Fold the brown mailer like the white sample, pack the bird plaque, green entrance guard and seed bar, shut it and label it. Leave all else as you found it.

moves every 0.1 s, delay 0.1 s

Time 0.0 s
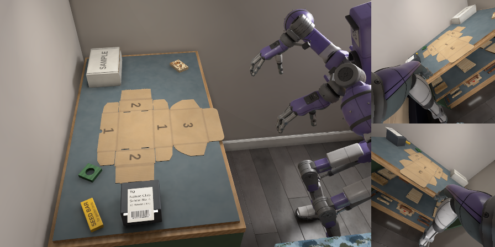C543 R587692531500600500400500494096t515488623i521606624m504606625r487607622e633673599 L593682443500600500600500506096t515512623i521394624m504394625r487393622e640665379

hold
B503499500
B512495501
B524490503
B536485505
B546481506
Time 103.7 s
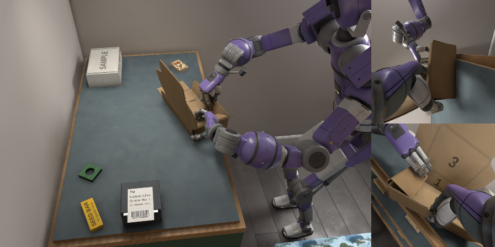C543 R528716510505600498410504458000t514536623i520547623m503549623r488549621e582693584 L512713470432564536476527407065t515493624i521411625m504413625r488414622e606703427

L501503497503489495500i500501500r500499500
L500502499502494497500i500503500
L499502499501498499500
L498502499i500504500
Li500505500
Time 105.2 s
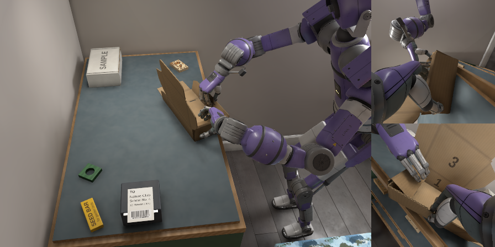C543 R528716510505600498409504458000t514536623i520547623m503549623r488549621e582693584 L520714474443576530483524405065t515494624i520415626m504413625r488412622e608703423

Li502500500
Lt500496500i501500500m500503500r500502500
L499501501500498499500t500491500m500508500r500508500
L500501502500495498500t500487500m500512500r500512500
L501501503499490497500t500488500i500499500m500512500r500512500
L502501504498487496500t500494500i500501500m500507500r500507500
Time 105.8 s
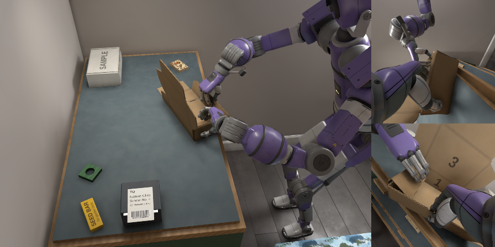C543 R528716510505600498409504458000t514536623i520547623m503549623r488549621e582693584 L520714474443577528486525404053t515485624i521414625m504420626r488420622e609704423

L502501505498485495500t501489498i500510500m500501499r500499500
L501501505499485495500t502474493i500521498m500504498
L501500505499485495500t504464487i500526496m500507497
L502500507499485495500i500519496
L502500508499485495500t505463485i499524494m500511498r500503500
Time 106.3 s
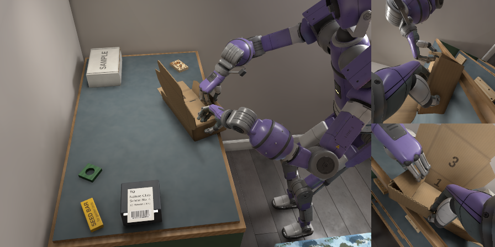C543 R528716510505600498409504458000t514536623i520547623m503549623r488549621e582693584 L522715475445583510515521404031t515473623i521424625m504431623r488423622e612706422

L502501509500485495500m500511498r500509500
L502502509500486495500t508464485m501511498r500509500
L502504507499488495500t509469489i500514497m501508498
L502509505499493496500t510477493i501507499m501506499
L501513503500497496500t509485496i501502500m500504499
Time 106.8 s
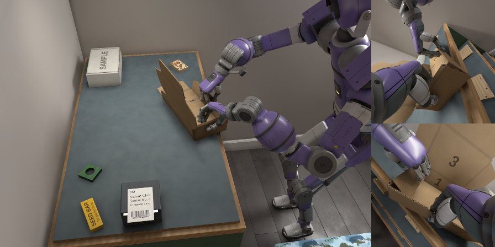C543 R528716510505600498409504458000t514536623i520547623m503549623r488549621e582693584 L523714476451587494542518411027t510473623i520430624m504433624r488432622e613708425

L501518501499499495500t510489498i500499500m500502500
L501522500498500494500t506493499m500502500
R501517501 L500523499t504495499m501503500
L499521498498501495500t503492499i501505500m501506499
R501518501 L499519498t504484496i501510499m501509498r500503499
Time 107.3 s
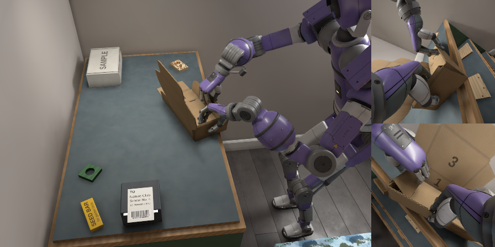C543 R529716510505600498409503458000t514536623i520547623m503549623r488549621e582693584 L524717477453588493545517413035t513475624i520424625m503427626r488433622e613709426

Lt505473492i501516497m501513497r500505499
Lt506466488i501521496m502515496r500505498
Lt506465487m502516496
Lt504474491i500516497m501512497r500503499
L499516498t501491498i500505499m500504499r500501500
L498513499t500501500i500499500m500499500r500499500
L498510500498500497500t500501500r500499500
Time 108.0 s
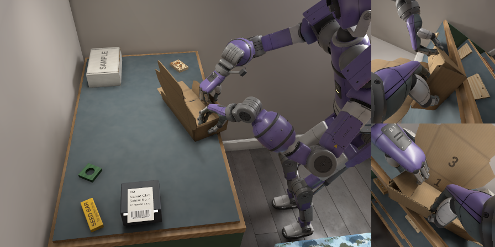C543 R529716510505600498409503458000t514536623i520547623m503549623r488549621e582693584 L524717476454588493545517412035t512475624i519424625m502426626r487433621e613709426

L497505501498500499500
L497500502499500500500t501499500
L497496502500500500500
L497493503500500500500t501497500m500501500
L498492503500500501500t500495499i500503500
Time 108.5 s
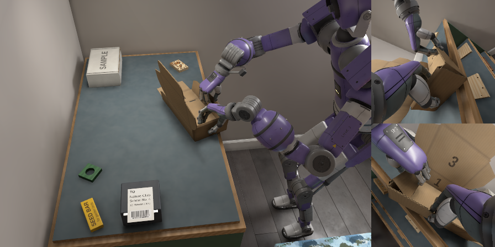C543 R528716510505600498409504458000t514536623i520547623m503549623r488549621e582693584 L524717477454588492546516413041t512479624i520422625m503425626r487432621e612709426

L498494503t503494499i501502500m501502499r501497500
L497496502500500501500t503488498i501504500m501503499
L497498502t502483497i501506500m501504499
L498499502t501481496i500506499
Lt501484497
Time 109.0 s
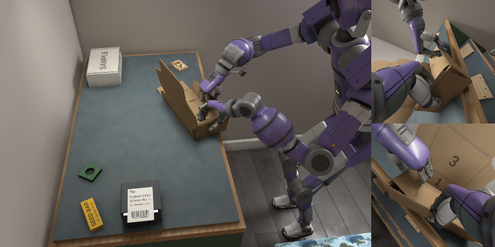C543 R529717510505600498409504458000t514536623i520547623m503549623r488548621e582693584 L523714478452588492546517413039t514480625i521424625m504428625r488429621e611708426

L498500502t501490498i500501500m501500500
Lt501493499i500498500m500499500
Lt501495499i500497500m500498500
Lt501496499
R500517500502500497500 Lt501496499i500498500
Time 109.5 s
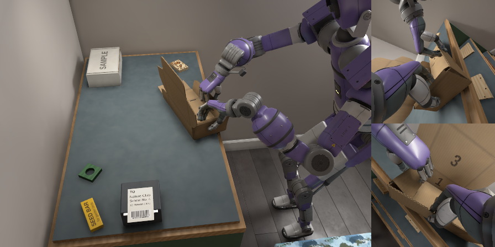C543 R529717510505600498409504458000t514536623i520547623m503549622r488548621e582693584 L523714478452588492546517413038t513479624i521424625m504428625r488429621e611708426

R498517499504500493500 Lt501494499i500500501
R497518499505501490500 Lt501489498i500503500m500502500
R497518499506501489500 Lt502484497i500507499m500503499
R497518499505500490500 Lt502482496i500508499m500504499
R499518500503500493500 Lt501484497i500505499r500501500
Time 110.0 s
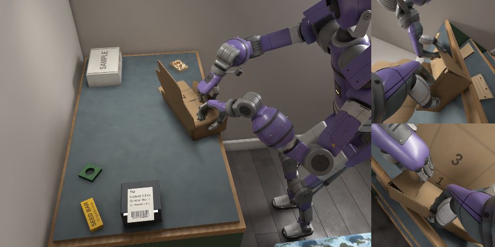C543 R527717510515599503410515459000t514535623i520546623m503548622r488548621e578691580 L523713478452588492546517413038t513479624i521424625m504428625r488429621e611708426

Lt501489498i500501500m500500501
Lt501492499i500499500m500498501
Lt501494500i500498501
Lt501495499i500498500m500498500
Lt501496499i500498500
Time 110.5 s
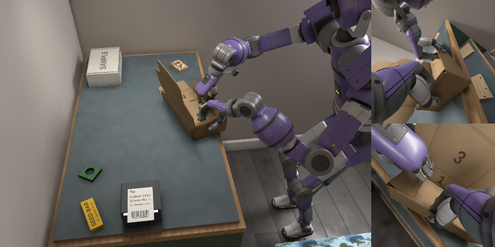C543 R527717510519598505411519459000t514535623i520546623m503548622r489547621e577690578 L523713478452588492546517413037t513479624i521425625m504429625r488430621e611708426

hold
hold
Lt501492499i500501500
L498503501t501481496i500507499m500503499
L498504500t503467490i500515497m500508498
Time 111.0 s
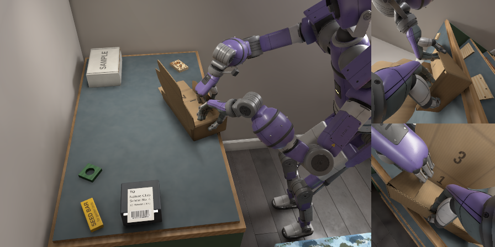C543 R527717510519598505411519459000t514535623i520546623m503548622r489547621e577690577 L523713478452587492546517413039t513480624i521423625m504428625r488430621e611708427

L498506500501501499500t506456482i500522495m500511497
L497508501501502499500
L497510502501502499500t507465486i500514497m500509498r500502500
L497513501500502498500t506471490i500511498m500507498
L496516501t505478493i500508498m500505499
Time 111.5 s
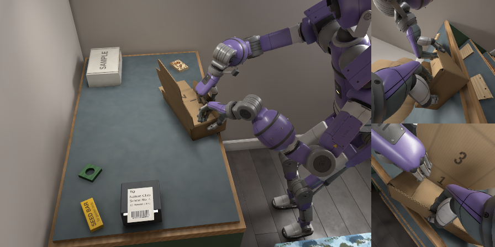C543 R527717510519598505411519459000t514535623i520546623m503548622r489547620e577690578 L524714477452588494544518412025t512472623i521430624m504432624r488431621e612708426

L496519500499501497500t505484496i500505499m501503500
L496522500498501496500t504489498i500502500m501501501
L496524500498501495500t504492499i500501500m501501500
L496522499498501495500
L497519498t505485497i501507499m500506499
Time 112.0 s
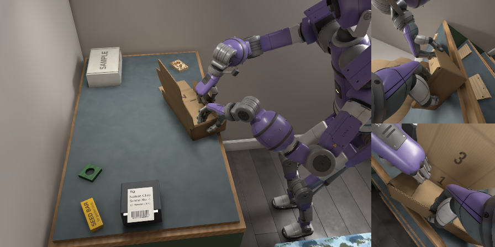C543 R527717510519598504411519459000t514535623i520546623m503548622r489547620e577690577 L523717477453588494543517411034t511475624i520425625m504427625r488432621e612708426

L498518498498500496500t505477493i501513498m500509498
Lt506469490i500517497m501512498
Lt507468488i500518496m501512497r500504499
Lt507467488i500519496m501513497
L497516498498503496500t505475492i501514498m501510498r500503499
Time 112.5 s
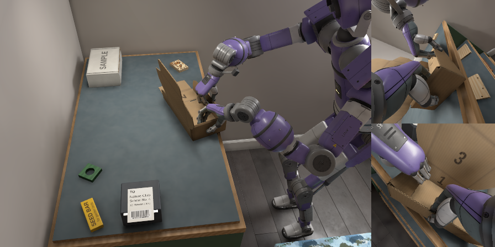C543 R527717510519598504411519459000t514535623i520546623m503548622r489547620e577690577 L523717477454588494543517411033t511474623i520425624m504427625r488433621e612708426

L494510496500517496500t502492499i500505500m500503500r500501500
L491503494503530496500t500501500i500499500m500499500r500498500e483482496
L489499494504531501500t498501500m500498500r500497500
L490496496504524508500t497501500i501500500m500497500r500496500
L492494496505519511500t497500499i501500500m500497500r500496500
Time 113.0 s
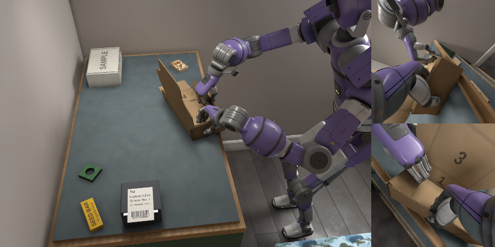C543 R527717510519598505411520459000t514535623i520546623m503547622r489547620e577690577 L521717476455588515508520402040t514479624i520421625m503426625r488431621e607703424

L494494497505515510500t497504499i500496500m500494500r500492500
R502517501 L494494497505512510500t499512499i500489500m500490500r500486501
L493494497505509510500t500514500i501487500m500491500r500487500
L491495496506504513500t501512500i501489500
L490497495506499515500t502507500i502494500m501498500
